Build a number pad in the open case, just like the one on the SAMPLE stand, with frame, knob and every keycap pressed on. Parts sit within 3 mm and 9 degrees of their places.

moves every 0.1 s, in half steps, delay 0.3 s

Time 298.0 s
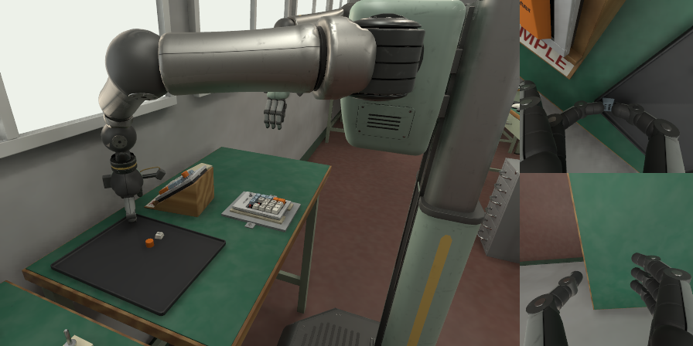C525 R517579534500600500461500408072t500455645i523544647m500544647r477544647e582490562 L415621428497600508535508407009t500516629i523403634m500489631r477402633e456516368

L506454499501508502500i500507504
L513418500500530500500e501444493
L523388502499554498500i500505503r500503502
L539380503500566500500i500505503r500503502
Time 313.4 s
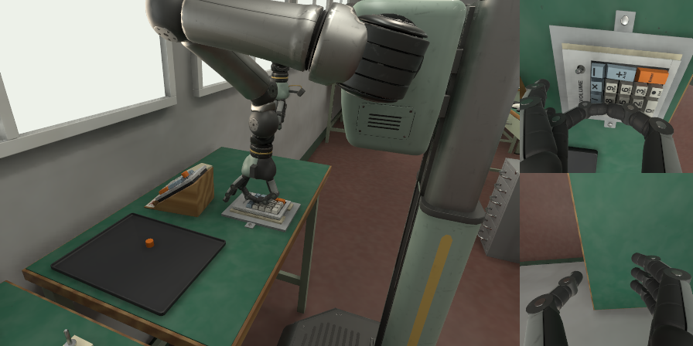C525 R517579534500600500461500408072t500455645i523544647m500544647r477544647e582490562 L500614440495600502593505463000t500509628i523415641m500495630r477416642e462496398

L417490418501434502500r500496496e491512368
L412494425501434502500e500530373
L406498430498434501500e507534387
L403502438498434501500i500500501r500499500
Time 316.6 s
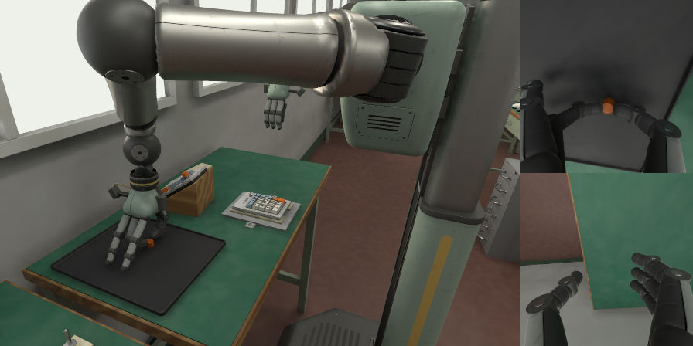C525 R517579533500600500461500408072t500455645i523544647m500544647r477544647e582490562 L436620399497600492539509592012t500517629i523408638m500487630r477406636e459506347

L558450518
L591446531
L607454546i500501501r500503501
L608468556
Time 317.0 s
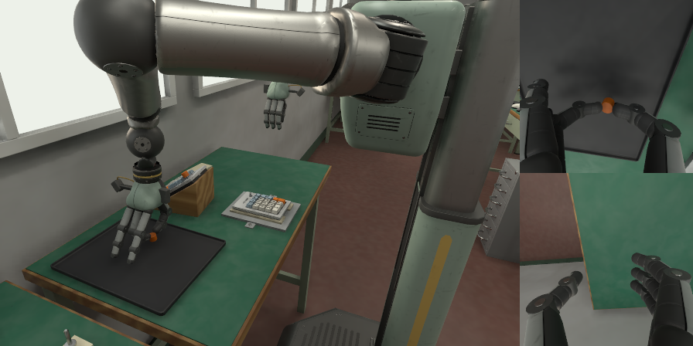C525 R517579533500600500461500408072t500455645i523544647m500544647r477544647e582490562 L439614400497600492539508592012t500517629i523414642m500487631r477413641e459504346

L607478568r500503502
L602484577i500497498r500504502e488480604
L597488584e496470623
L591492589500500500500m500507496r500501500
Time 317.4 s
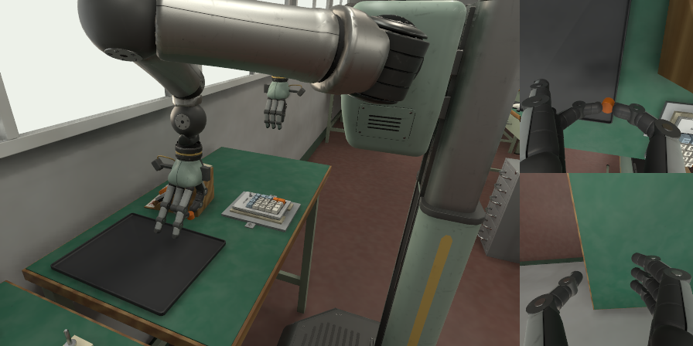C525 R517579533500600500461500408072t500455645i523544647m500544647r477544647e582490562 L459606409496600493539508592012t500517629i523414642m500487631r477416643e458500350

L582498595r500501500e512496630
L573504600r500502501e526488634
L561508597500500500500e531496623
L547512586e531512599
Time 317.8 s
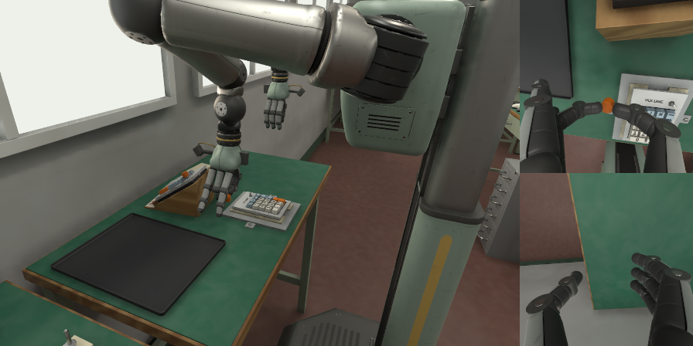C525 R517579534500600500461500408072t500455645i523544647m500544647r477544647e582490562 L480604427496600492539509592012t500517629i523413642m500487631r477420644e457496375

L531516563
L516518537
L504512513
hold
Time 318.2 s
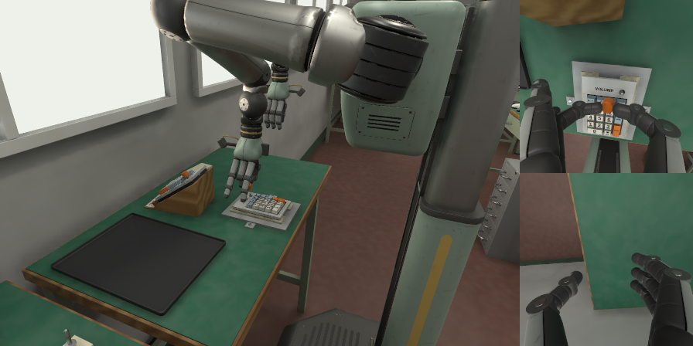C525 R517579534500600500461500408072t500455645i523544647m500544647r477544647e582490562 L494606450496600491539510592012t500517629i523413642m500487631r477422645e463495401

hold
hold
L501508497
L499518498
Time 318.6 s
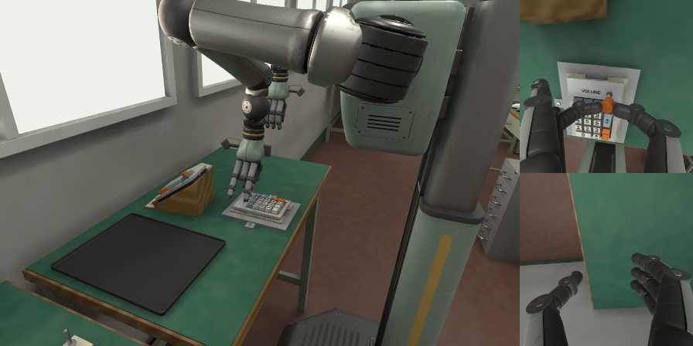C525 R517579533500600500461500408072t500455645i523544647m500544647r477544647e582490562 L495608453497600491539509592012t500517629i523413642m500487631r477422645e465498406

L499520498
L499514498500500500500t500497499i500499499m500505497
L501508497t500499500i500499500m500502499
L503504496t500501500m500499500
